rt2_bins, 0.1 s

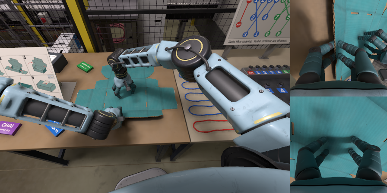R 560 -32 20, -1 0 -100, -19 98 0, 56, tips 19 -35 131, 19 37 132, -19 34 132, -19 -34 131. L 414 31 43, 53 -14 -84, 81 -21 55, 0, tips 19 3 128, 19 -9 131, -19 -9 130, -19 3 129. Base. Camera 124 -20 567, 56 -16 -81, -28 -96 0

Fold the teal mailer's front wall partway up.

0 125 121 136 131 127 118 126 128 130 128 128 127 128 128 127 128 128 129 128 128 128 128 128 128 128 255 128 128 129 128 128 128 128 128 128 128 128 128 128 128 128
